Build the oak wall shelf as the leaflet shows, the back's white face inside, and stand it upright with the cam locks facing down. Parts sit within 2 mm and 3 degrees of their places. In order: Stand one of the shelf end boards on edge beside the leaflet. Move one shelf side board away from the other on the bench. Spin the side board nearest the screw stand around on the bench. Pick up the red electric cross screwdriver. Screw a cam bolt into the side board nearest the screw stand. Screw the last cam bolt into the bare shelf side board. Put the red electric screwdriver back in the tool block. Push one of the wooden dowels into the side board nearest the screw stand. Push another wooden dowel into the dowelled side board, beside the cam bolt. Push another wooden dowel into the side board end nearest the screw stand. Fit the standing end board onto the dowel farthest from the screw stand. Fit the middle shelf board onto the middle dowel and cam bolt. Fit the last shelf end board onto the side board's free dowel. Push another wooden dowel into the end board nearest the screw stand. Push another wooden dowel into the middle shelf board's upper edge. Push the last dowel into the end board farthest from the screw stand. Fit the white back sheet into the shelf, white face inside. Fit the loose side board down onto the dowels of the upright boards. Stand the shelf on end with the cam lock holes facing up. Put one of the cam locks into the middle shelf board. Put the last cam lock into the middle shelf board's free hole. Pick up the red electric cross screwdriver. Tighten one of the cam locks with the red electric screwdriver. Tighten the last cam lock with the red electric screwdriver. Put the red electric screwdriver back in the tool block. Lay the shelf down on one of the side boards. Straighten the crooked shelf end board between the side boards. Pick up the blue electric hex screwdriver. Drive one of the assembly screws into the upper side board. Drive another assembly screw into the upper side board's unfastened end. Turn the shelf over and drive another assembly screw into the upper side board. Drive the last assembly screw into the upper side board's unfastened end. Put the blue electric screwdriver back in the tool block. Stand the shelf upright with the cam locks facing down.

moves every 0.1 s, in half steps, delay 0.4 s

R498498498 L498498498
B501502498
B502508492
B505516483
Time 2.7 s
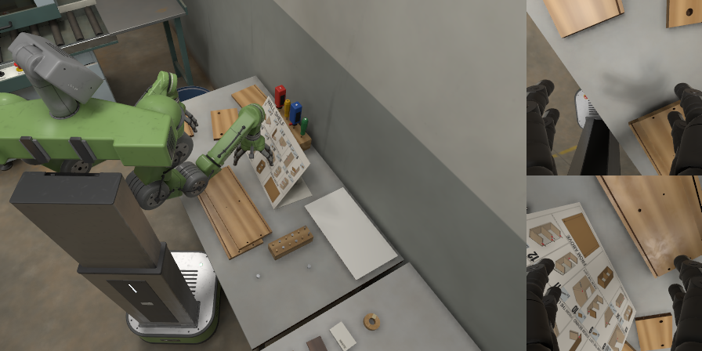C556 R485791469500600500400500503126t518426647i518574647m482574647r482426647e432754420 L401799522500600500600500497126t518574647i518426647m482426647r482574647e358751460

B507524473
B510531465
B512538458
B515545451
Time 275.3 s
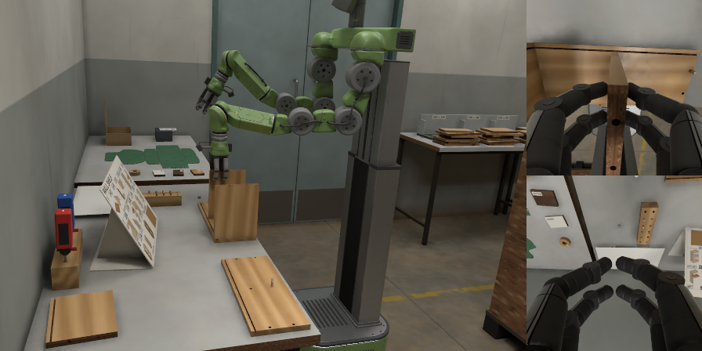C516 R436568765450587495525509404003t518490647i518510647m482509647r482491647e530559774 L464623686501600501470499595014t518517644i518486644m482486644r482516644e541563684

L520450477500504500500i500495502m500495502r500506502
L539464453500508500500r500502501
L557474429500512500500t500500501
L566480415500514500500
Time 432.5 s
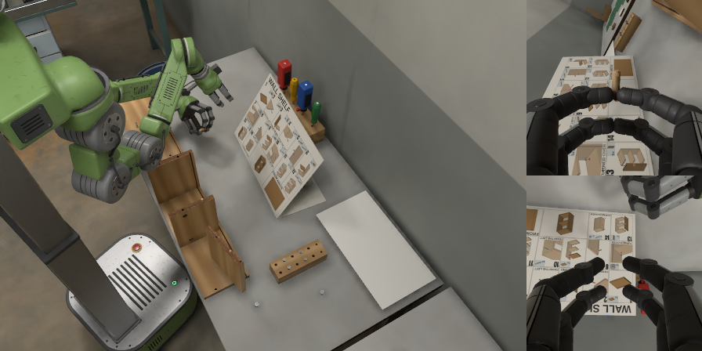C556 R462777519537591520453500588019t518483647i518517647m482517647r482483646e411749441 L447811515570520431457588481002t518510630i518492630m482494629r482506630e357758511

L512484502468484512500
L512482500468484510500
L512482500468482510500
L510484500468482512500
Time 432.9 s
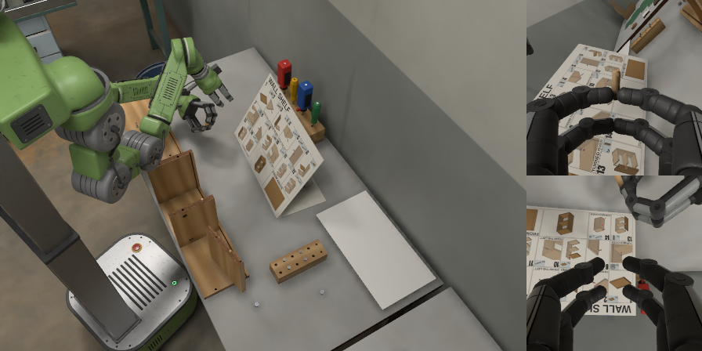C556 R462777519537591520453500588019t518483647i518517647m482517647r482483646e411749441 L450808517576511436453577457002t518510630i518492630m482494629r482506630e357758511

L510482500470482512500
L510482500470482510500
L512484498468482510500
L512484496470484510500
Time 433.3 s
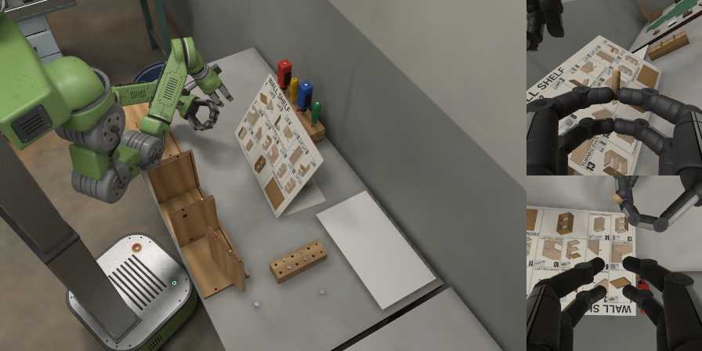C556 R462777519537591520453500588019t518483647i518517647m482517647r482483646e411749441 L453804518583504445454560435002t518510630i518492630m482494629r482506630e355759508

L508486496474484510500
L508486496476484508500
L508486496476484508500
L510484496474482508500
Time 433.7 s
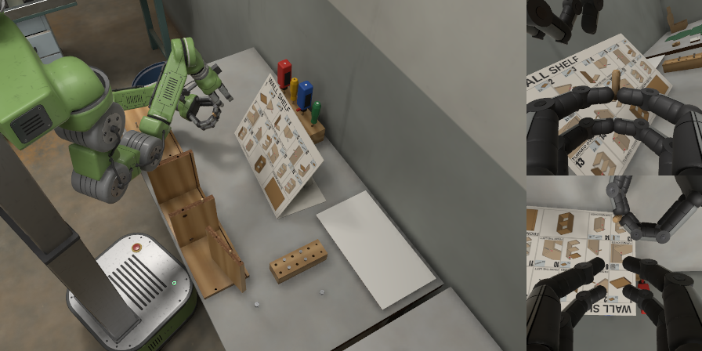C556 R462777519537591520453500588019t518483647i518517647m482517647r482483646e411749441 L456801518590500456459539418002t518510630i518492630m482494629r482506630e351761503

L510484494470480508500
L508486494472482508500
L506486494478486506500
L504492496488490504500
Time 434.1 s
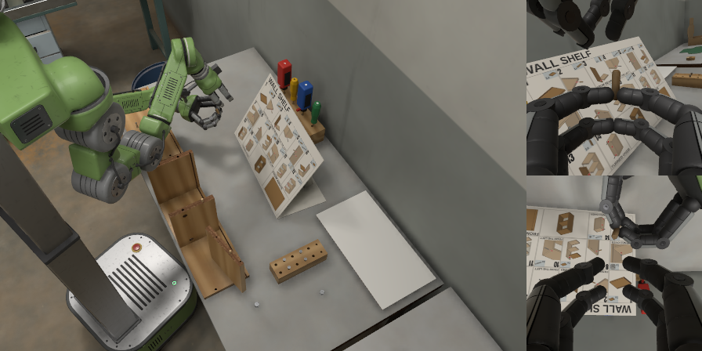C556 R462777519537591520453500588019t518483647i518517647m482517647r482483646e411749441 L459798518594500466467520408002t518510630i518492630m482494629r482506630e347761497

hold
hold
L498498500
hold
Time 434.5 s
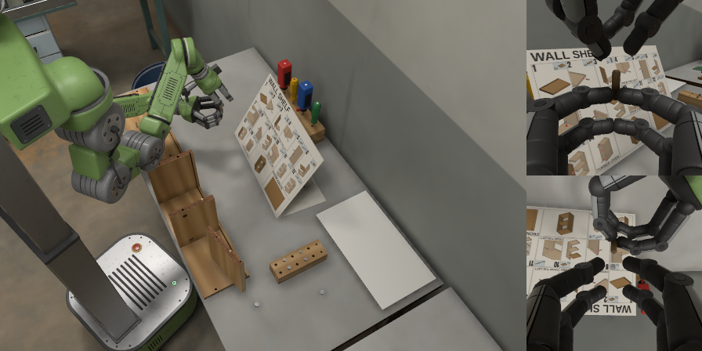C556 R462777519537591520453500588019t518483647i518517647m482517647r482483646e411749441 L461795517598500478478501402002t518510630i518492630m482494629r482506630e343761492

hold
L500498498
R500498496 L500498496
hold
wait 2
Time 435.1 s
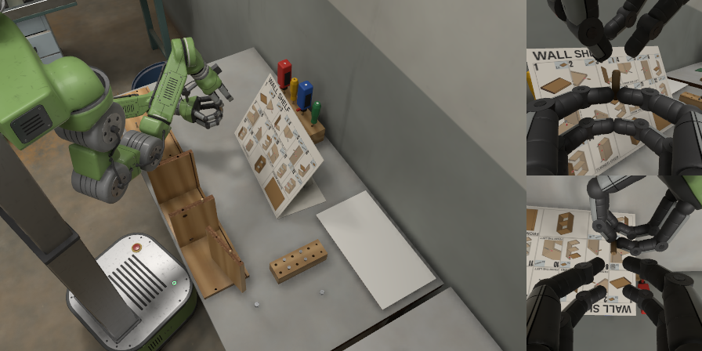C556 R462777519537591520453500588019t518483647i518517647m482517647r482483646e411749441 L461795517598500479479500402002t518510630i518492630m482494629r482506630e342761491

B502503500
B505508500
B508513500
B506510500
hold
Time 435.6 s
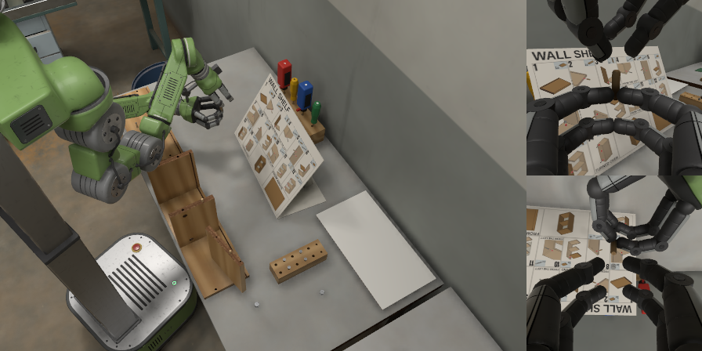C556 R462777519537591520453500588019t518483647i518517647m482517647r482483646e411749441 L461795517598500479479500402002t518510630i518492630m482494629r482506630e342761491

hold
hold
hold
hold
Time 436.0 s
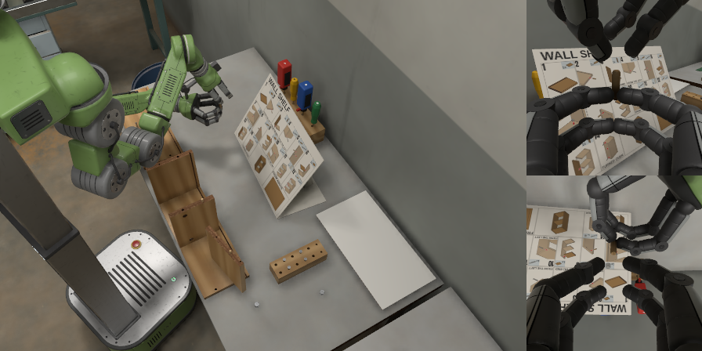C556 R461777524537591520453500588019t518483647i518517647m482517647r482483646e410749445 L460795522598500479479500402002t518510630i518492630m482494629r482506630e341761496

hold
hold
hold
hold
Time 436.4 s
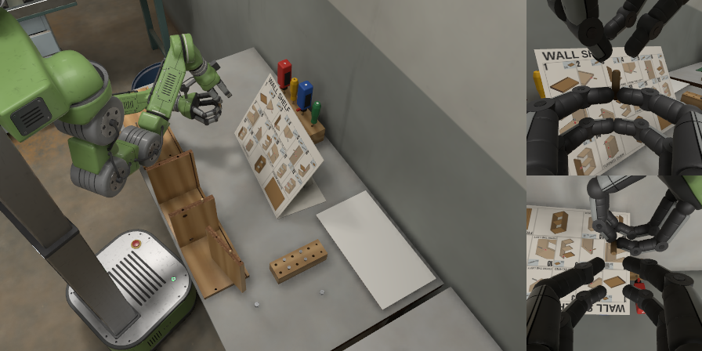C556 R461777523537591520453500588019t518483647i518517647m482517647r482483646e410749445 L460795521598500479479501402002t518510630i518492630m482494629r482506630e341761495

R500508494
R500518494
R500522496
R500520500
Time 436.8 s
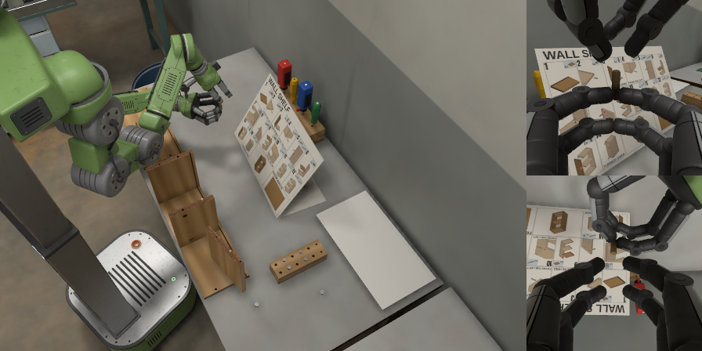C556 R461777524537591520453500588019t518483647i518517647m482517647r482483646e410749445 L460795522598500479479500402002t518510630i518492630m482494629r482506630e341761496

R500518500
R498514500
hold
R498500498
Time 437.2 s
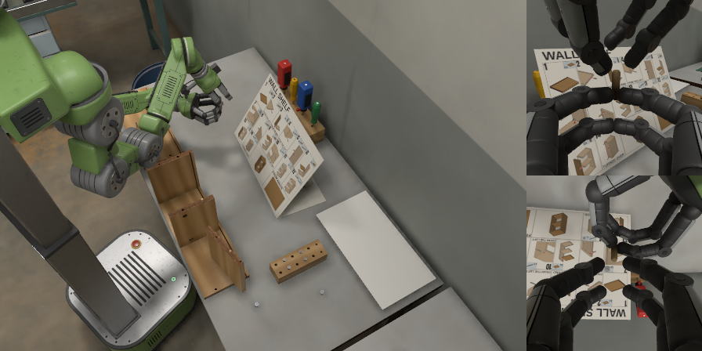C556 R461780523537591520453500588019t518483647i518517647m482517647r482483646e410750444 L460795521598500479479501402002t518510630i518492630m482494629r482506630e341761496

hold
hold
Rt500505500i500494500m500495500r500505500
hold
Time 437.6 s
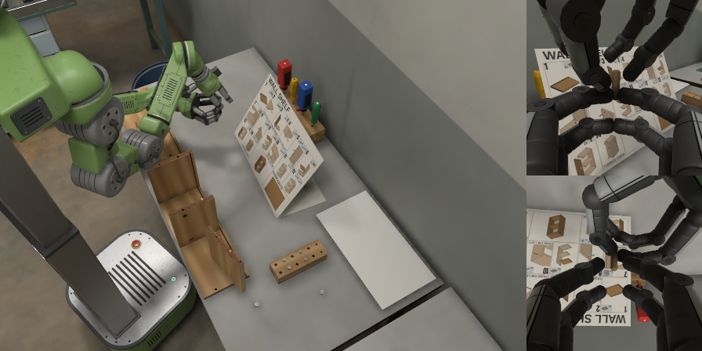C556 R461783523537591520453500588019t518483647i518517647m482517647r482483646e409751444 L460795522598500479479500402002t518510630i518492630m482494629r482506630e341761496

Rt500505500i500494500m500495500r500505500
Rt500505500i500494499m500495500r500505500
Rt500505500i500493499m500495500r500505500
Rt500503500m500495500r500505500
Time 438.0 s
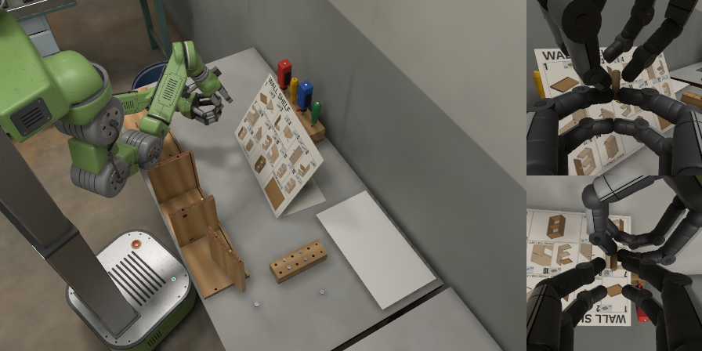C556 R461783523537591520453500588014t518485647i518515647m482515647r482485647e409751444 L460795521598500479479500402002t518510630i518492630m482494629r482506630e341761496

Rt500500499i500499500m500494500r500505500
Rt500503498i500497498m500498499r500501499
Rt500506498i500493497m500496498r500504498
Rm500496497
